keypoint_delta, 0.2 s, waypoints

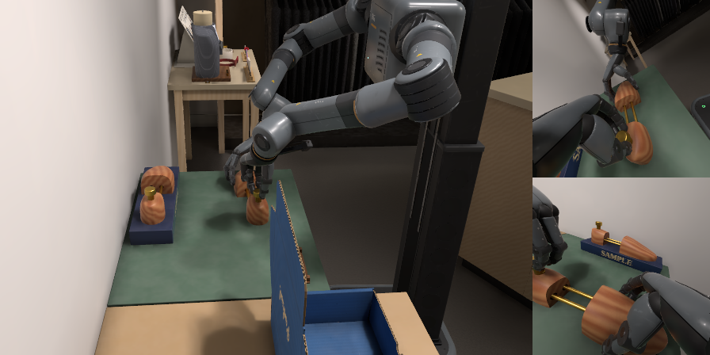R -35 674 1294, 8 91 -42, -99 1 -17, 76, tips 17 0 124, 28 93 125, 6 94 124, -17 92 121. L -3 618 1126, 0 100 -1, 40 -1 -92, 16, tips 18 -30 123, 25 -62 124, 6 -63 124, -13 -42 57. Base. Camera 703, 1 46 89, 100 -2 0

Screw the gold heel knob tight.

R499500500486501497516501502t502535497i502481500m499489499r496496500 L499501500487499513514499488t501480493i499509497m500512495r500499499 B500500500
